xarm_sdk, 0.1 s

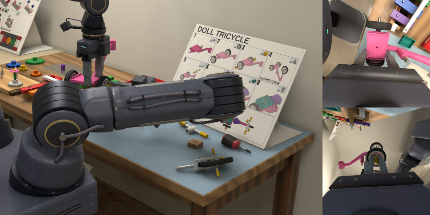R 426 54 135, -33 94 -1, -92 -33 -22, 16. L 407 107 153, -1 2 -100, 94 34 -1, 55. Base. Camera -520 -1000 618, 69 63 -36, 68 -73 3
right.set_servo_cartesian([426.3, 53.7, 135.3, -91.7, 77.1, 17.9])
right.set_gripper_position(124)
left.set_servo_cartesian([407.1, 106.8, 153.2, -179.7, -1.5, 110.1])
left.set_gripper_position(426)
base.move(0.0, 0.0, 0.0)

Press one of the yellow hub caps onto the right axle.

right.set_servo_cartesian([422.6, 63.0, 135.7, -91.3, 77.2, 18.4])
right.set_gripper_position(55)
left.set_servo_cartesian([407.9, 104.7, 153.5, -179.8, -1.1, 110.1])
left.set_gripper_position(337)
